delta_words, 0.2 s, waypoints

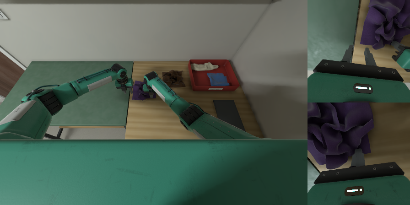R -17 799 517, 0 100 0, 100 0 -1, 0. L -184 726 505, 9 100 0, 100 -9 0, 36. Base. Head 0 60. Camera 814, 0 87 50, 100 0 0

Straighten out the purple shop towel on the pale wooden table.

R right 1 up 5 tipleft 1 open 11 L right 0 B499500501 E500500
